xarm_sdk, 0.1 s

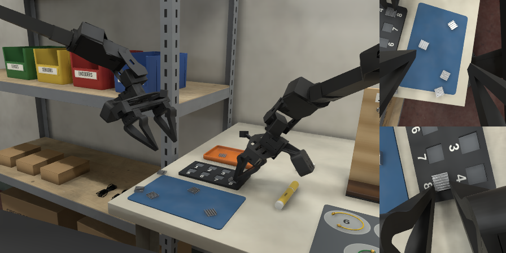R 512 -90 19, 0 48 -88, 99 -15 -8, 19. L 402 58 121, -12 -57 -81, -98 18 2, 66. Camera -176 -216 341, 90 33 -28, 35 -94 2
right.set_servo_cartesian([511.8, -89.7, 19.1, -175.0, -28.3, 79.2])
right.set_gripper_position(247)
left.set_servo_cartesian([402.3, 58.3, 120.8, 178.8, -35.4, -99.6])
left.set_gripper_position(850)

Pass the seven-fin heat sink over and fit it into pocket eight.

right.set_servo_cartesian([511.6, -89.3, 19.2, -175.0, -28.4, 79.2])
right.set_gripper_position(440)
